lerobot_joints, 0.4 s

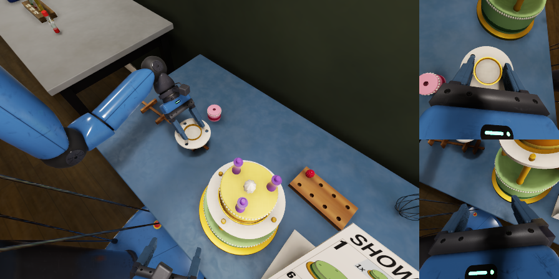R joints 2 -51 137 41 -63 113, 227 -90 154, 42 57 -71, 81 -59 0, 94. L joints 31 -7 104 45 -105 85, 397 229 107, 21 -67 -71, -95 -30 0, 63. Torso joints 768. Base. Camera 302 -142 669, 20 47 -86, 91 -42 -2
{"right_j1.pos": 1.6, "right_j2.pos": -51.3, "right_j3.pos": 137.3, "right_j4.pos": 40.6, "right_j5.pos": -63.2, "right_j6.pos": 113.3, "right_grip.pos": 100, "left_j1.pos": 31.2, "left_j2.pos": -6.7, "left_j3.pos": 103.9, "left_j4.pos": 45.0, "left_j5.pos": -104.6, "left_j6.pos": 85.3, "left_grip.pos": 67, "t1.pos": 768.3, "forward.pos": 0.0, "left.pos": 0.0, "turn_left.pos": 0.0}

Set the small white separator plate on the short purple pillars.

{"right_j1.pos": 1.7, "right_j2.pos": -51.4, "right_j3.pos": 137.3, "right_j4.pos": 40.7, "right_j5.pos": -63.3, "right_j6.pos": 113.1, "right_grip.pos": 100, "left_j1.pos": 26.5, "left_j2.pos": -7.0, "left_j3.pos": 121.4, "left_j4.pos": 49.2, "left_j5.pos": -110.8, "left_j6.pos": 104.2, "left_grip.pos": 57, "t1.pos": 768.3, "forward.pos": 0.0, "left.pos": 0.0, "turn_left.pos": 0.0}
